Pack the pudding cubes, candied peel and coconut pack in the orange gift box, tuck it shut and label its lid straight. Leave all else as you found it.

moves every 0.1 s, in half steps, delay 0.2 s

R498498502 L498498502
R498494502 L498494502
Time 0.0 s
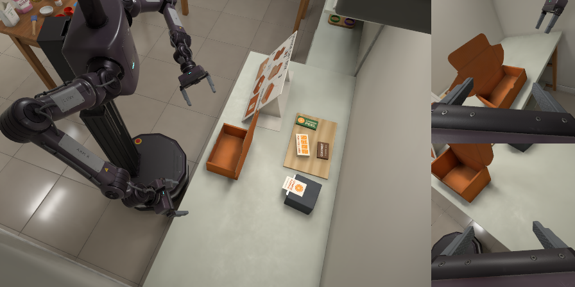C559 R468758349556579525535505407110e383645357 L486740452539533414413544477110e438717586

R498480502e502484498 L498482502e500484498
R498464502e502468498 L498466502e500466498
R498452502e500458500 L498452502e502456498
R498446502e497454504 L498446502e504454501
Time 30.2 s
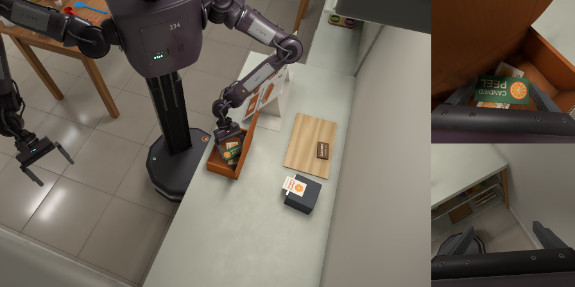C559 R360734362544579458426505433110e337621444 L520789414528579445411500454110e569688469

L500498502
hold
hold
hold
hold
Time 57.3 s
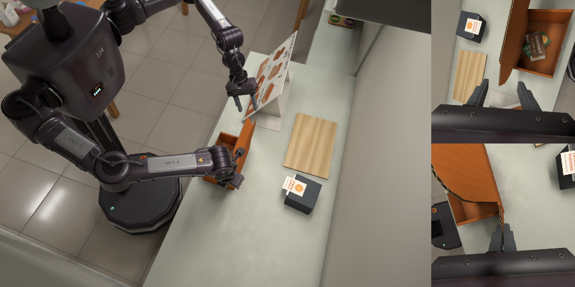C559 R514758366516596524584500446002e432675336 L535737434525591467407532519053e479659516

L524538502505496531500
L511530498504496527500
L501520496503496519500
L496508497500498510500
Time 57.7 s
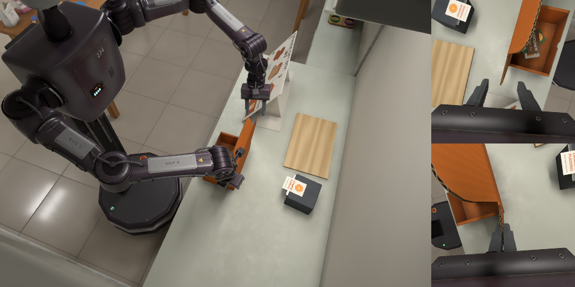C559 R514758366515596524584500446002e432675336 L542746435501595470402507517053e486660501

L496502499
hold
hold
hold
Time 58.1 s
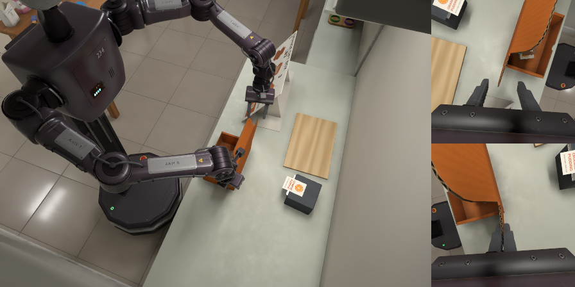C559 R514758366516596524584500446002e432675336 L542748434495595470401500516053e487660498

hold
R494498499
R492496501 L494496499
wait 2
L496498501
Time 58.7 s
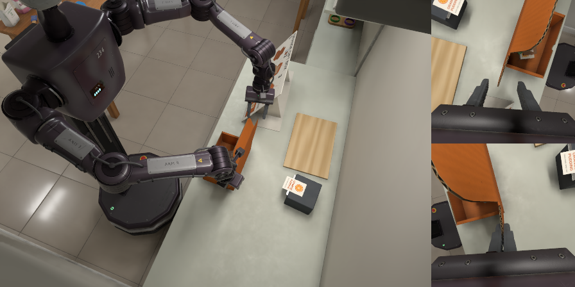C559 R514758366516596524584500446002e432675336 L542748434495595470401500516053e487660498

hold
L492504499
L487516496500498498500
L485528493501496496500
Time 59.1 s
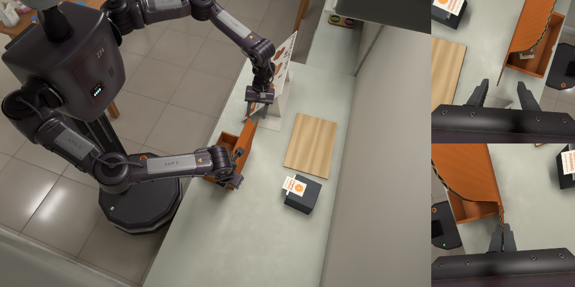C559 R514758366516596524584500446002e432675336 L541748434495595470401500515053e486661498

L490536490
L492538486498500498460
L494530489498500500460
L495518493500500500460
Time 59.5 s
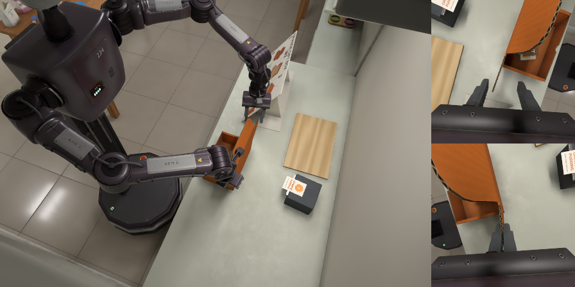C559 R514758366516596524584500446002e432675336 L540756432498595470401502514053e486664498

L496506497500500500460
L496500499500500500464
hold
hold
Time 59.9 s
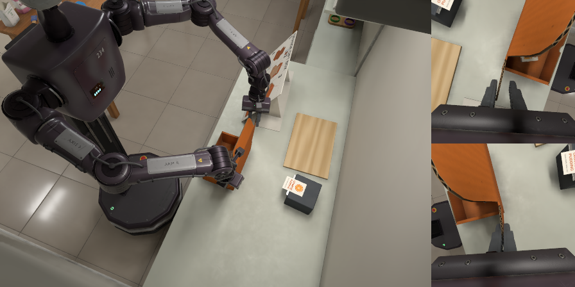C559 R514758366516596524584500446002e432675336 L540758431497595470401501514014e486666497

hold
L496498499
hold
hold
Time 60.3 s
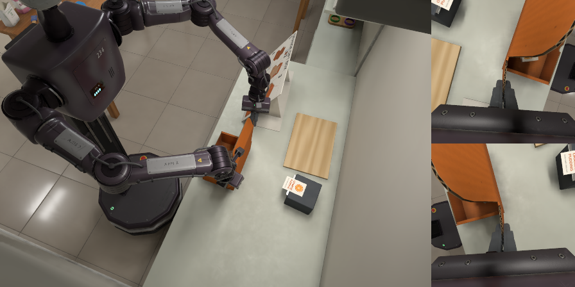C559 R514758366516596524584499446002e431675336 L540758431497595470401501514002e487666497

R489498502500510498507 L494498499500490498507
R485498506501522496500 L490498500500480498500
R483496507500530498500 L486496500500472498500
R484496509500534498500 L484496499500468500500
R488498510502536498500 L484498499500466500500
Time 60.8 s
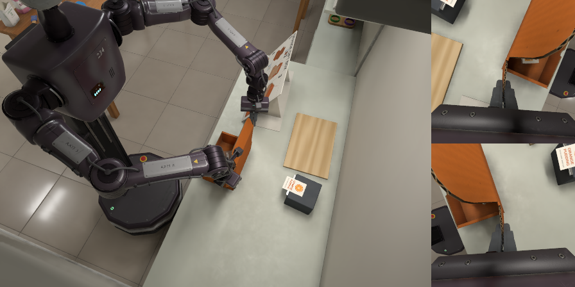C559 R512758368521596520574498432002e428677331 L538758431502595469400502498002e485667501

R490500510502536500500 L486500498500466500500
R490498510502536500500 L486500498500468502500
R490498510500538498500 L485498495500468502500
R492498511500538498500 L485498495500466500500
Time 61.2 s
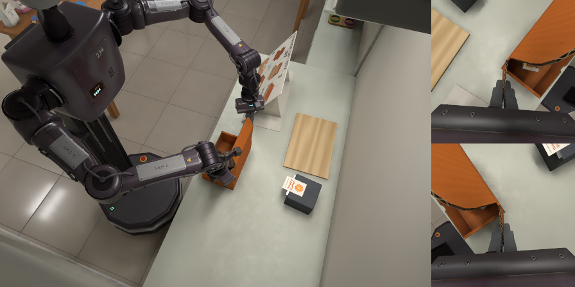C559 R510758370525596515555498417003e425680329 L536758431509595470403501476003e483668506

R492498511502536500500 L485498493500466500500
R492498511502536500500 L485498493500468500500
R492498513500536498500 L485498493500468500500
R494498513500536498500 L487498492500468502500
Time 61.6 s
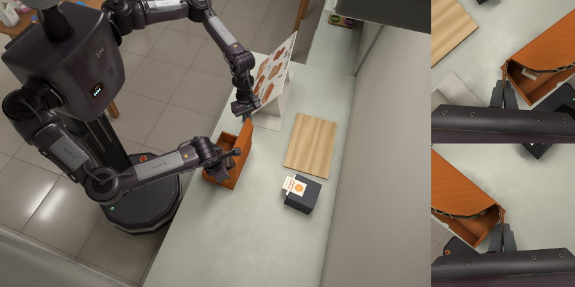C559 R509758372530595507526499403003e425682330 L533758430517595474414501449003e482670508

R496498513500536500500 L487498492500468502500
R496498511500536500500 L487498492500466500500
R496498511500534498500 L488498490500466500500
R496498511500534498500 L488498490500466500500
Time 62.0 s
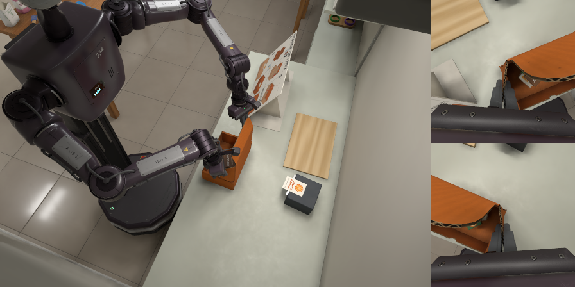C559 R509758375530595499502499400003e427684333 L531758429522595478427501431003e482671507

R498498514500536498500 L488500490500466500500
R498500514501536496500 L486500489498466498500
R498500514499536494500 L486500489496466497500
R494502513498534489500 L484502489495466493500
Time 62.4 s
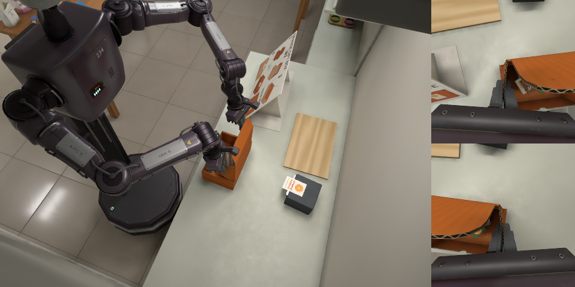C559 R509758378531595491474499403003e429686338 L529759427528595484448501414003e483673505

R491504515497530483500 L481504491492470486500
R485508514494522477500 L478510496487480480500
R480512513489512470500 L475514502484488473500
R478516510488504465500 L475518504485496467500e479512541
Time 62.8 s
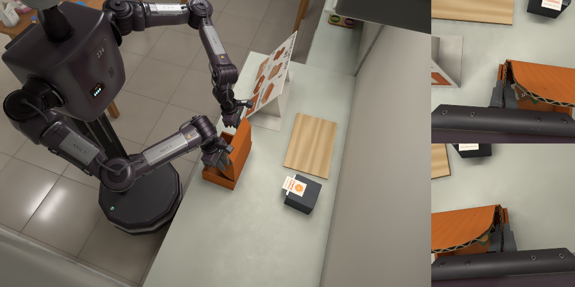C559 R507760381541589479452501412003e429690340 L526761425544589484469498405003e482676506

R476518510488500465500 L475520506485500467500e477510541
R478518508487498469500 L477520506487502469500e480508533
R480520509487498471500 L479522505487502471500
R483520507487500471500 L481522503489502472500
